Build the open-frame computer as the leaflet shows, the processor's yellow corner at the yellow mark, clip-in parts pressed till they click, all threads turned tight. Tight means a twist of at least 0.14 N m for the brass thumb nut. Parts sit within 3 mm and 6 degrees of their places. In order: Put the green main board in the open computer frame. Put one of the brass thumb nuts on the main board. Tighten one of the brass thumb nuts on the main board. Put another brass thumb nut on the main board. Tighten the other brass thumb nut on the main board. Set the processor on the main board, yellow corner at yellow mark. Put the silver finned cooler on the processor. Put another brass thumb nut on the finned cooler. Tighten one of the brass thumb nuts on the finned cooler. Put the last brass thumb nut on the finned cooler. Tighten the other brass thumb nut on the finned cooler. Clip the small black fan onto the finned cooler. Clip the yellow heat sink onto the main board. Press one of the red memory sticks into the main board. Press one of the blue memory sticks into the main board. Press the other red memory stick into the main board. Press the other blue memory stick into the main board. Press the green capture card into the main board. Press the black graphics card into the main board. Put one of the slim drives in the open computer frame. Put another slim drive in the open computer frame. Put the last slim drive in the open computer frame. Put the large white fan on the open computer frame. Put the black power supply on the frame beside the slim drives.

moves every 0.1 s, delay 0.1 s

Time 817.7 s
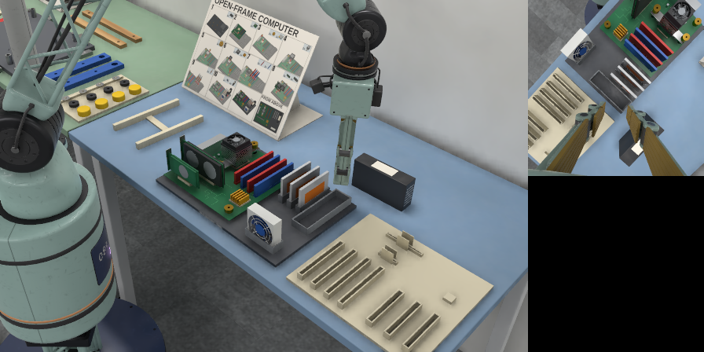C539 R548711525498600499521502598054e465541519

R550505531501530498500
R546505528501527498500
R539504524501523497500
R528502517501517497500
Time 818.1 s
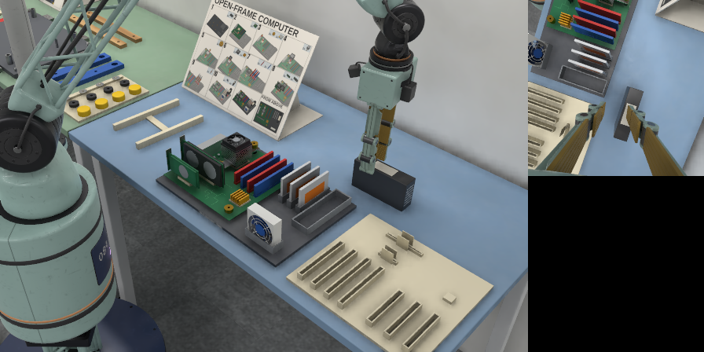C539 R567712537497600499559503581054e479551525

R518502511501511497500
R509501505
hold
R499500500501500499500
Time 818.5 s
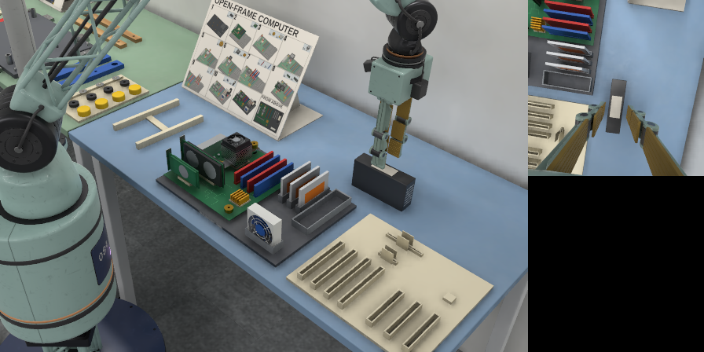C539 R574713541499600499569501572054e483555528

R499500500
hold
hold
hold
hold
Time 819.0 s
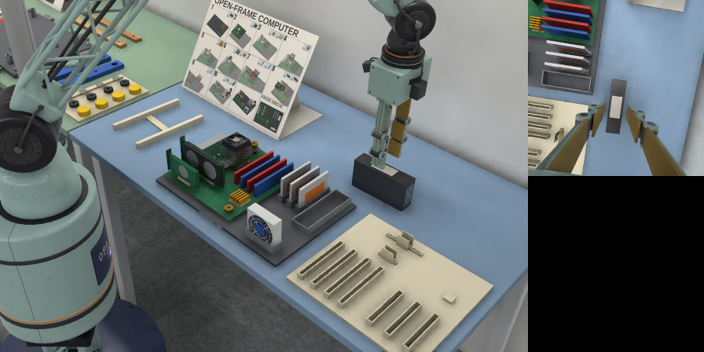C539 R574713541500600500569500572054e483554528

hold
R500503500
R500507500500499500500
R500513500
R500518500
